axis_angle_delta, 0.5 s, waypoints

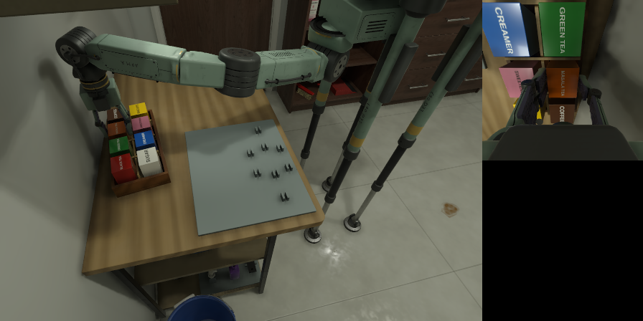R 884 29 884, 0 0 -100, 99 10 0, 54. Base. Camera 681 687 1410, -17 -64 -75, -97 26 1

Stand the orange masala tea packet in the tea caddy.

position: -0.2 0.0 2.5; rotation: -0.89 -0.35 -0.28 0.1; gripper: 5.4
base: 0.0 0.0 0.0
